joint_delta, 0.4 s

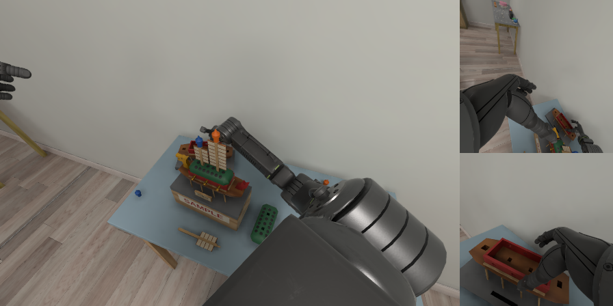R joints 17 33 -5 91 18 -63 61, 594 -375 114, 32 30 -90, 70 -72 0, 76, tips 13 -5 104, 20 83 105, 6 84 105, -9 34 55, -18 33 50. L joints 116 38 -82 106 -93 67 -57, 520 4 541, 10 -81 -58, -88 -35 33, 81, tips 13 10 103, 18 -89 104, 3 -90 105, -11 -90 102, -24 -88 86. Torso joints 798. Base. Head -42 47. Camera 113 -54 668, 50 -45 -74, -67 -75 0

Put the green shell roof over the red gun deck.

R349624612659708501384499t500501500i500499500m500500500l500500500 L500500500500500500500500 B500500500
